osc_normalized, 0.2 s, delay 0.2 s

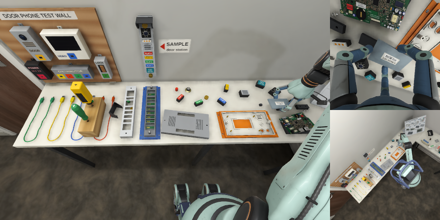R 446 -387 77, 1 -1 -100, 0 100 -1, 64, tips 0 -39 147, 35 20 146, -35 20 146. Base. Camera 43 209 682, 52 -1 -85, -1 -100 0

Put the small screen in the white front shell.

[-0.116, 0.273, -0.001, 0.000, 0.000, 0.000, 0.31, 0.000, 0.000, 0.000, 0.000, 0.000, 0.000, 0.000, 0.000, 0.000, 0.000, 0.000, 0.000]
